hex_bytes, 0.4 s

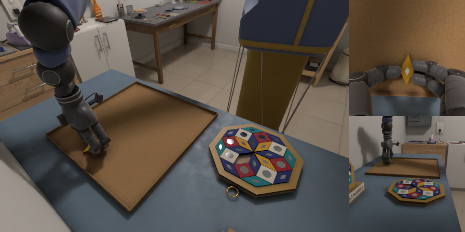R -284 448 403, 0 100 1, 78 1 -63, 20, tips 0 -23 158, 15 19 160, -15 21 160. Camera 461, -3 64 77, 100 5 0

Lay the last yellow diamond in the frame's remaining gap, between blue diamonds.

8948F272B7FD804839F6F8007D881A800821814800822814
